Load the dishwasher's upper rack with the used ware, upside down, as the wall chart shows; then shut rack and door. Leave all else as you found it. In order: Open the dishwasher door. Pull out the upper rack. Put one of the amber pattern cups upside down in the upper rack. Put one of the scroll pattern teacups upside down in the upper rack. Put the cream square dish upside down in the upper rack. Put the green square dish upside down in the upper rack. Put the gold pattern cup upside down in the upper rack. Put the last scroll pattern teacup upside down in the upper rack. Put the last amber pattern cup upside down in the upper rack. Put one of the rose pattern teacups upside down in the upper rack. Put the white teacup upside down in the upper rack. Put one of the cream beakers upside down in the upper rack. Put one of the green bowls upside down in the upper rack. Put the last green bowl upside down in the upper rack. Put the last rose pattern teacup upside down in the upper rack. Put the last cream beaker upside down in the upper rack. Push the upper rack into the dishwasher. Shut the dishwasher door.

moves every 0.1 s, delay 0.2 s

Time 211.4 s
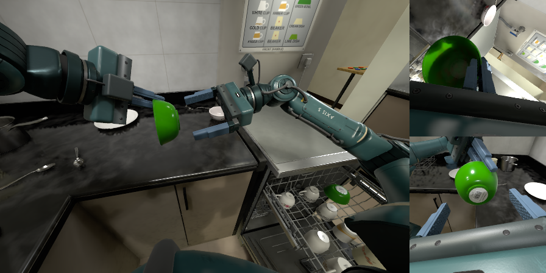C537 R489538321404520482477474594110e604558303 L474531326557551565514416553005e378534266 E486537

hold
hold
L499500501
hold
L499500500
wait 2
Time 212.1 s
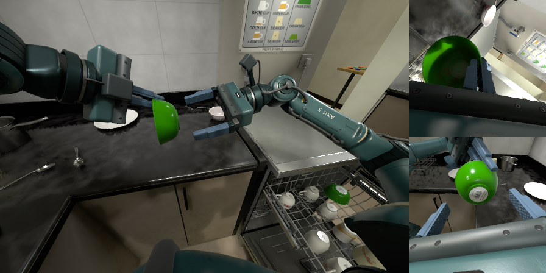C537 R489538321404520482477474594110e605558303 L473531326557551565514416553005e378534266 E486537

R488500497498500500500
R476500494496499500500
R468502492495498499500
R469504493495498499500
R475504494
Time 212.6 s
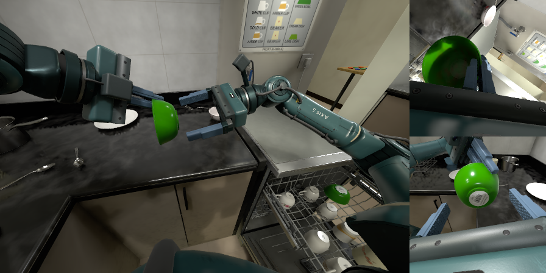C537 R481538319404520480476479595110e599558308 L473531326557551565514416553005e378534266 E486537

R482503496
R490502498
hold
hold
